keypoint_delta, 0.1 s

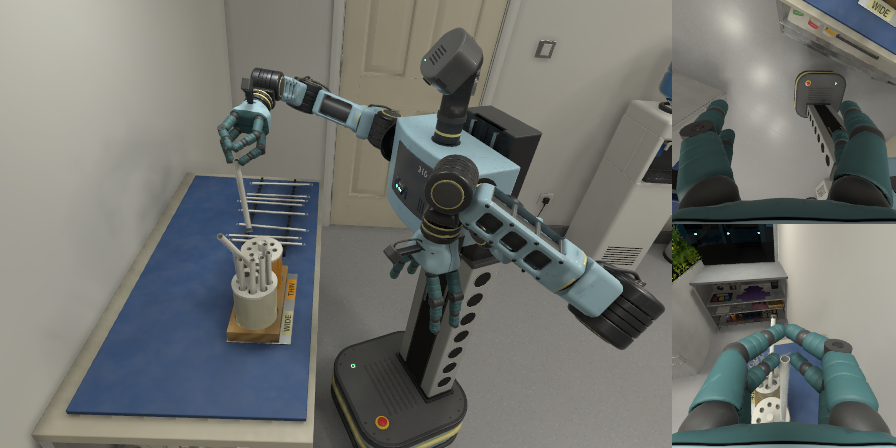R -175 381 757, -17 34 -93, -98 -1 18, 0, tips 18 -5 131, 19 8 131, -19 14 132, -19 -12 132. L 184 505 508, 0 100 0, -39 0 92, 112, tips 19 66 131, 19 -66 131, -19 -66 131, -19 66 131. Base. Camera 795, 4 58 81, 100 -7 0

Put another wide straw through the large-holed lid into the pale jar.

R516534457541465489531464483t500502499i500497498m500495498r500505498 L500500500 B500500500
